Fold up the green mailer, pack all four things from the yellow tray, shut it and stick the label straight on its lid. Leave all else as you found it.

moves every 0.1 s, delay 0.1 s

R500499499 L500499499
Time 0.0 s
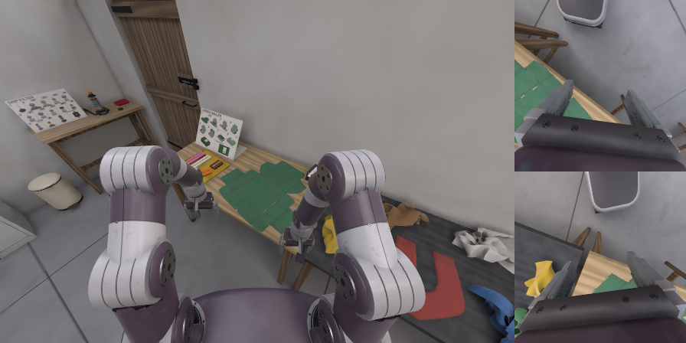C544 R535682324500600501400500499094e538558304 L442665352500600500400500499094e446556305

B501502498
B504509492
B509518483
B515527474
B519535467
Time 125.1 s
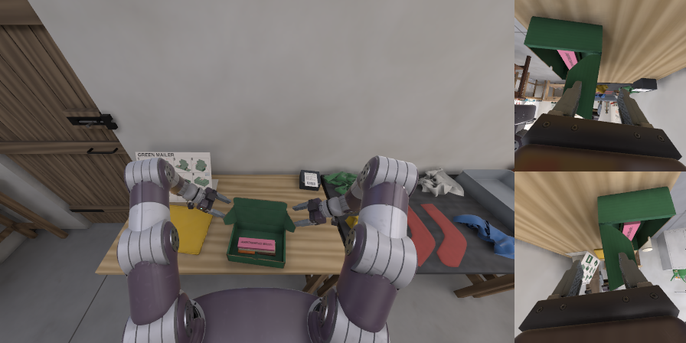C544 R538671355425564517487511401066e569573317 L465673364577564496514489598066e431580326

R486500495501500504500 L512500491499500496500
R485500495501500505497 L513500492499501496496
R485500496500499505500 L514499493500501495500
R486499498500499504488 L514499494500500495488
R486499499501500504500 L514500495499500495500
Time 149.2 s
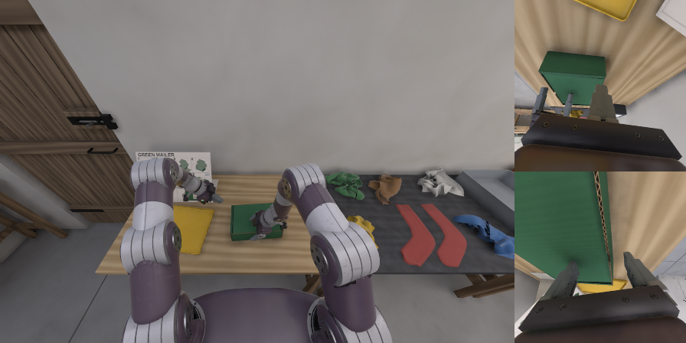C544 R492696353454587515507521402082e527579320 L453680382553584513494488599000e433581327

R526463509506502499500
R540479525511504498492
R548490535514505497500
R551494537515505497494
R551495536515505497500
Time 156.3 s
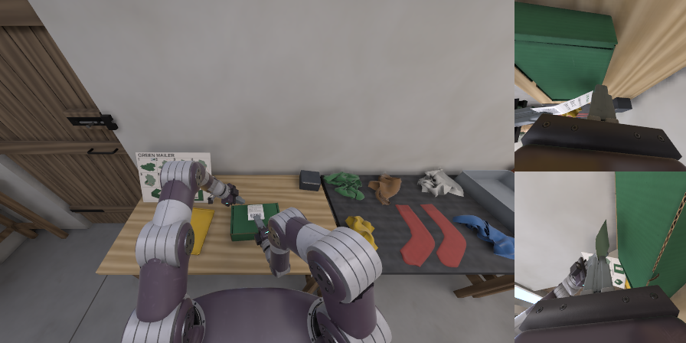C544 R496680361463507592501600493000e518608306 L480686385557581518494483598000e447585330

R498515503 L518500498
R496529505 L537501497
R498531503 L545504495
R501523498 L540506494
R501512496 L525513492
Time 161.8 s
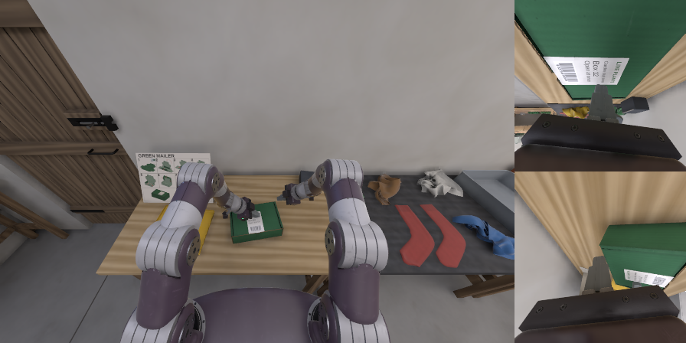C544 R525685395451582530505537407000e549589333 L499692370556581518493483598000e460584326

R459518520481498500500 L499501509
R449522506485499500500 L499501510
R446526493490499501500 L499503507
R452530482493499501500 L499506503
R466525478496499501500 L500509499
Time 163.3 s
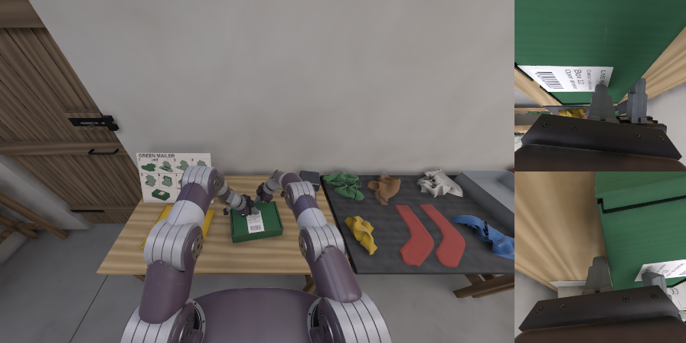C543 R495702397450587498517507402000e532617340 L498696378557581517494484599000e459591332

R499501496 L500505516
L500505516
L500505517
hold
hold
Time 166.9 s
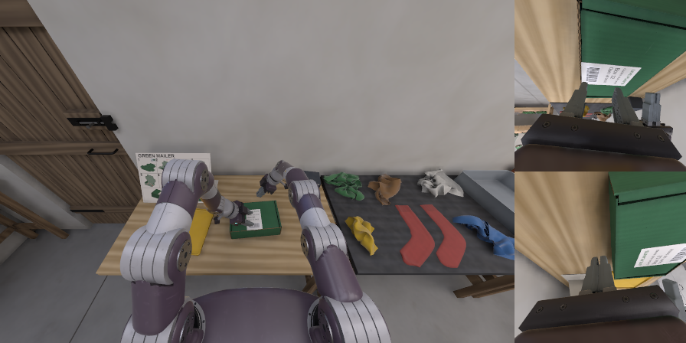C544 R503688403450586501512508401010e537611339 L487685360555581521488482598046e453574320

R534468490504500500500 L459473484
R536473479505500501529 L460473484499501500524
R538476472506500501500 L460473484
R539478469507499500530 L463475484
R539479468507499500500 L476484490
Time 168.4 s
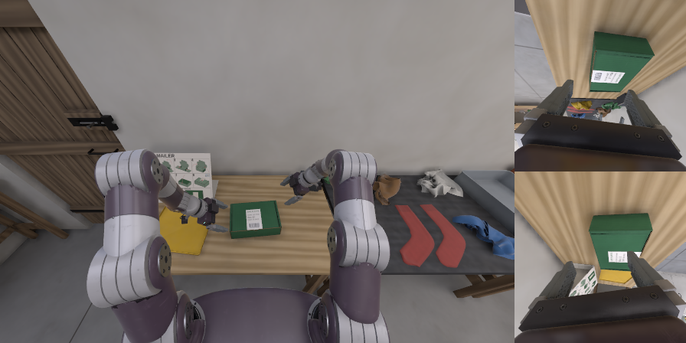C544 R532669385448584515512524404094e554574325 L463670352555581520489483598094e438561309

R500499499
hold
hold
hold
hold
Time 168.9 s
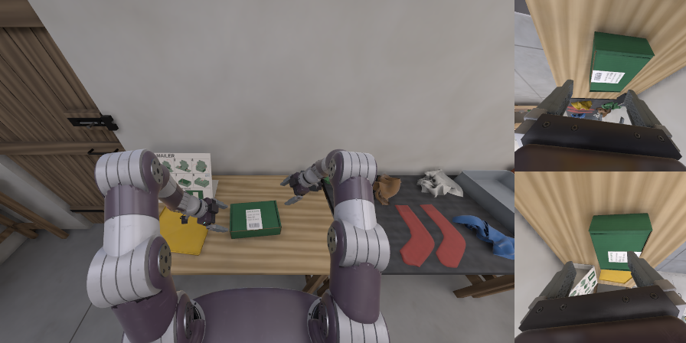C544 R532669385448584515512524404094e554574325 L463670352555581520489483598094e438561309

hold
hold
hold
hold
hold
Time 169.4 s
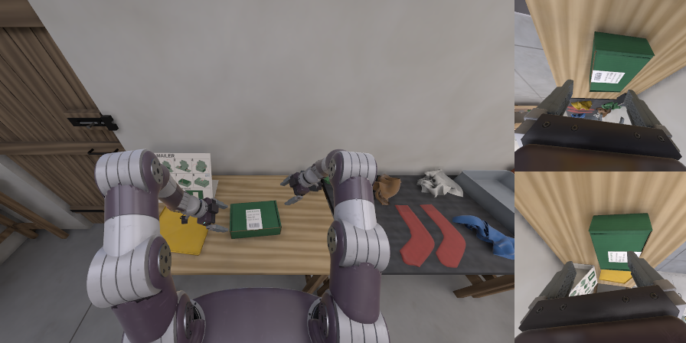C544 R532669385448584515512524404094e554574325 L463670352555581520489483598094e438561309

done
